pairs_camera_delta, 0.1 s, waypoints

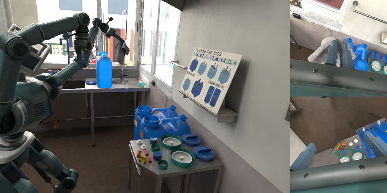R -305 -157 933, -6 95 32, -5 -32 95, 110. L -187 -437 1434, 74 42 52, 42 32 -85, 9. Base. Camera 1482, 6 -95 -32

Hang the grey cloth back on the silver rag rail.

R: position x=+0 y=+0 z=+0 | L: position x=-1 y=+1 z=+1 rotation rx=+0.0 ry=-0.3 rz=-0.2 grip=-4 | base forward=+0 left=+0 turn_left=+0.0
